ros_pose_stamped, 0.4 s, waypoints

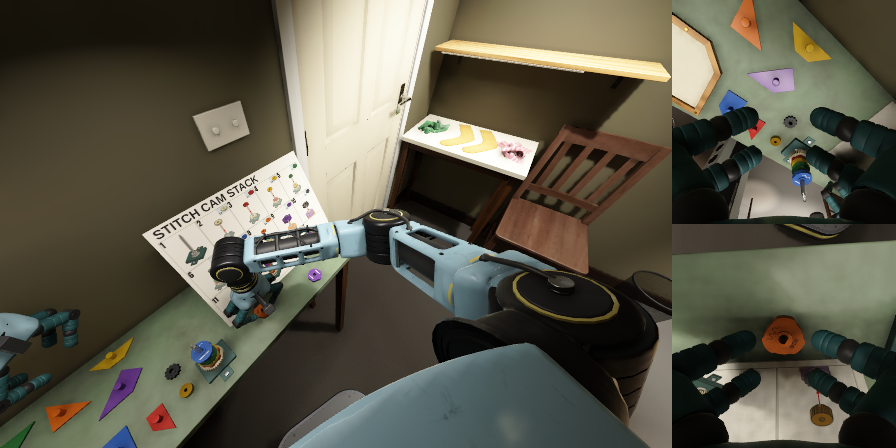R 430 5 30, 0 0 -100, -31 95 0, 39, tips 19 -28 112, 19 27 112, -19 27 112, -19 -28 112. L 441 321 174, 0 0 -100, 85 -53 0, 36, tips 19 26 111, 19 -26 110, -19 -26 110, -19 26 111. Base. Camera 122 -39 611, 58 -35 -74, -52 -85 0
right_pose: {position: {x: 0.4296, y: 0.0051, z: 0.0296}, orientation: {x: 0.154, y: -0.988, z: 0.002, w: 0.002}}
right_gripper: {position: 0.0389}
right_thumb: {thumb_x: 0.0186, thumb_y: -0.0276, thumb_z: 0.1119}
right_index: {index_x: 0.0186, index_y: 0.0275, index_z: 0.1117}
right_middle: {middle_x: -0.0186, middle_y: 0.0275, middle_z: 0.1117}
right_ring: {ring_x: -0.0186, ring_y: -0.0276, ring_z: 0.1118}
left_pose: {position: {x: 0.4407, y: 0.3213, z: 0.1735}, orientation: {x: 0.875, y: 0.483, z: 0.001, w: 0.002}}
left_gripper: {position: 0.0358}
left_thumb: {thumb_x: 0.0186, thumb_y: 0.0261, thumb_z: 0.1105}
left_index: {index_x: 0.0186, index_y: -0.0259, index_z: 0.1102}
left_middle: {middle_x: -0.0186, middle_y: -0.0258, middle_z: 0.1101}
left_ring: {ring_x: -0.0186, ring_y: 0.0263, ring_z: 0.1106}
base: {forward: 0.0000, left: 0.0000, turn_left: 0.000}

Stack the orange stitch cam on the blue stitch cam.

right_pose: {position: {x: 0.4294, y: 0.0047, z: 0.0145}, orientation: {x: 0.154, y: -0.988, z: -0.001, w: 0.000}}
right_gripper: {position: 0.0390}
right_thumb: {thumb_x: 0.0188, thumb_y: -0.0281, thumb_z: 0.1125}
right_index: {index_x: 0.0186, index_y: 0.0280, index_z: 0.1116}
right_ring: {ring_x: -0.0186, ring_y: -0.0283, ring_z: 0.1126}
left_pose: {position: {x: 0.4406, y: 0.3211, z: 0.1736}, orientation: {x: 0.876, y: 0.483, z: 0.001, w: 0.002}}
left_gripper: {position: 0.0356}
left_thumb: {thumb_x: 0.0186, thumb_y: 0.0259, thumb_z: 0.1100}
left_index: {index_x: 0.0186, index_y: -0.0255, index_z: 0.1102}
left_middle: {middle_x: -0.0186, middle_y: -0.0255, middle_z: 0.1102}
left_ring: {ring_x: -0.0186, ring_y: 0.0259, ring_z: 0.1106}
base: {forward: 0.0002, left: -0.0001, turn_left: 0.000}
